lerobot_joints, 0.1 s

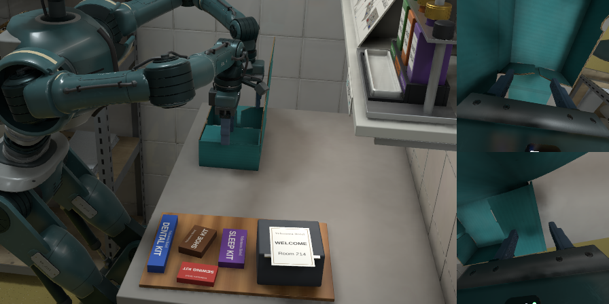R joints 104 11 -100 93 103 -83 80, 423 19 892, 0 0 -100, 0 -100 0, 64. L joints 111 53 -112 109 100 -80 -37, 437 235 883, 2 -1 -100, -100 0 -2, 75. Torso joints 290. Base. Camera 586 -1295 1555, -11 87 -48, 99 13 2
{"right_j1.pos": 103.6, "right_j2.pos": 11.1, "right_j3.pos": -99.8, "right_j4.pos": 92.6, "right_j5.pos": 103.0, "right_j6.pos": -82.6, "right_j7.pos": 79.8, "right_grip.pos": 58, "left_j1.pos": 111.0, "left_j2.pos": 52.7, "left_j3.pos": -111.9, "left_j4.pos": 109.3, "left_j5.pos": 100.1, "left_j6.pos": -80.5, "left_j7.pos": -36.9, "left_grip.pos": 68, "t1.pos": 290.2, "forward.pos": 0.0, "left.pos": 0.0, "turn_left.pos": 0.0}

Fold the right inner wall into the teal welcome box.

{"right_j1.pos": 103.6, "right_j2.pos": 10.8, "right_j3.pos": -99.8, "right_j4.pos": 92.1, "right_j5.pos": 103.1, "right_j6.pos": -82.8, "right_j7.pos": 79.4, "right_grip.pos": 58, "left_j1.pos": 109.5, "left_j2.pos": 52.7, "left_j3.pos": -113.1, "left_j4.pos": 109.3, "left_j5.pos": 99.4, "left_j6.pos": -79.5, "left_j7.pos": -37.1, "left_grip.pos": 69, "t1.pos": 289.0, "forward.pos": 0.0, "left.pos": -0.1, "turn_left.pos": 0.0}
